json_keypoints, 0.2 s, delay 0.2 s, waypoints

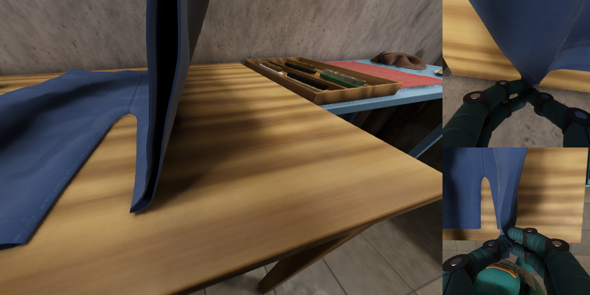R 300 -20 1037, 11 16 -98, 29 -95 -13, 0, tips 0 -15 144, 12 -2 144, -12 -1 145. L 692 104 909, 42 -3 -91, -24 96 -14, 0, tips 0 19 144, 12 3 144, -12 6 144. Base. Head 0 40. Camera 180 0 916, 77 0 -64, 0 -100 0
{"right": {"points": [287.1, -40.3, 1154.9, 297.3, -11.0, 1038.6, 303.2, -30.0, 1036.0], "thumb": [0.0, -15.0, 143.8], "index": [11.5, -2.3, 144.3], "middle": [-11.5, -1.1, 145.3]}, "left": {"points": [642.2, 106.8, 1017.5, 689.9, 113.3, 907.2, 694.8, 94.1, 910.0], "thumb": [0.0, 19.2, 143.6], "index": [11.5, 3.0, 143.7], "middle": [-11.5, 5.5, 143.8]}, "base": [0.0, 0.0, 0.000], "head": [0.001, 0.699]}

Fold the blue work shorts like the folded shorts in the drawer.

{"right": {"points": [287.4, -41.0, 1155.7, 297.6, -11.6, 1039.4, 303.5, -30.6, 1036.8], "thumb": [0.0, 8.0, 131.8], "index": [11.5, -17.6, 135.2], "middle": [-11.5, -18.1, 134.5]}, "left": {"points": [643.3, 107.5, 1017.8, 690.8, 113.9, 907.3, 695.7, 94.7, 910.1], "thumb": [0.0, -2.8, 133.6], "index": [11.5, 16.9, 135.6], "middle": [-11.5, 20.8, 134.1]}, "base": [-0.2, 0.1, 0.000], "head": [0.008, 0.695]}
